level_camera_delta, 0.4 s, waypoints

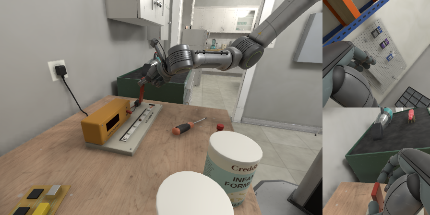R -82 182 657, -75 63 20, 26 0 97, 24, tips 20 26 128, 20 85 130, 8 51 88, -12 48 78, -25 47 70. L 483 59 -171, -98 -17 6, -2 42 91, 114, tips 18 13 147, 25 -124 148, 5 -124 149, -15 -125 145, -33 -123 122. Camera 315, 1 42 91, 100 -3 0

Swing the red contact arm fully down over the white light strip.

R500500500500500500491t500505500i501492500m500500500r500500501l500500500 L500500500500500500500
